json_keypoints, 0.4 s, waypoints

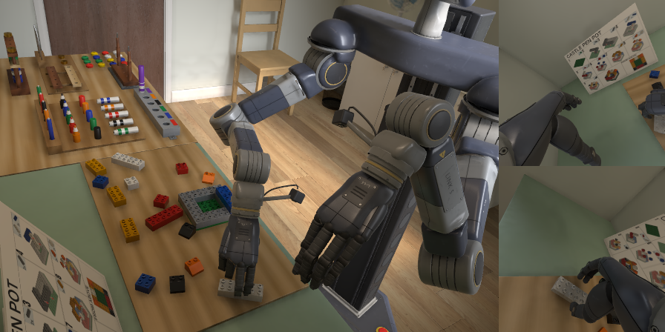R 533 18 57, -1 0 -100, 72 69 0, 45, tips 15 17 124, 24 77 126, 6 77 125, -10 40 66, -21 39 59. L 547 188 287, 0 0 -100, -100 0 0, 96, tips 15 12 123, 21 -106 124, 4 -106 125, -13 -107 122, -28 -104 102. Base. Camera 962 393 718, -61 -57 -55, -74 66 12
{"right": {"points": [533.8, 17.7, 176.8, 509.6, -4.8, 56.9, 556.6, 40.5, 56.7], "thumb": [15.1, 16.8, 124.1], "index": [23.5, 77.1, 125.6], "middle": [6.4, 76.9, 125.0], "ring": [-9.6, 40.4, 65.8], "little": [-21.3, 38.8, 59.4]}, "left": {"points": [547.4, 187.5, 407.5, 489.2, 187.6, 287.6, 605.2, 187.6, 287.3], "thumb": [15.0, 12.0, 123.1], "index": [21.1, -105.7, 124.2], "middle": [4.0, -106.2, 125.3], "ring": [-12.6, -106.9, 121.5], "little": [-28.2, -104.4, 102.2]}, "base": [0.0, 0.0, 0.000]}

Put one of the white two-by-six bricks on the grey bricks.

{"right": {"points": [535.8, 17.8, 159.3, 511.5, -4.8, 39.5, 558.6, 40.6, 39.2], "thumb": [15.1, 16.7, 124.0], "index": [23.5, 77.1, 125.7], "middle": [6.3, 77.7, 125.6], "ring": [-9.6, 40.4, 65.9], "little": [-20.6, 38.9, 58.9]}, "left": {"points": [547.6, 187.7, 407.2, 489.3, 187.7, 287.4, 605.3, 187.7, 287.1]}}
